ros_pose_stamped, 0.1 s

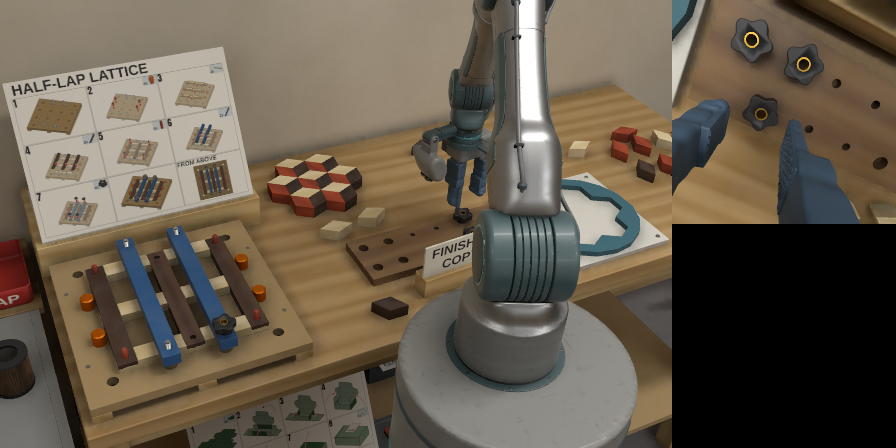R 511 -216 84, -1 1 -100, -19 98 1, 48. Base. Camera -655 604 1077, 72 -34 -60, -41 -91 2
pose: {position: {x: 0.5112, y: -0.2160, z: 0.0843}, orientation: {x: 0.095, y: -0.995, z: -0.005, w: 0.003}}
gripper: {position: 0.0477}
base: {forward: 0.0000, left: 0.0000, turn_left: 0.000}

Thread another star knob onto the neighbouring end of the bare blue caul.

pose: {position: {x: 0.5121, y: -0.2167, z: 0.0739}, orientation: {x: 0.098, y: -0.995, z: 0.000, w: 0.000}}
base: {forward: 0.0000, left: 0.0002, turn_left: 0.000}
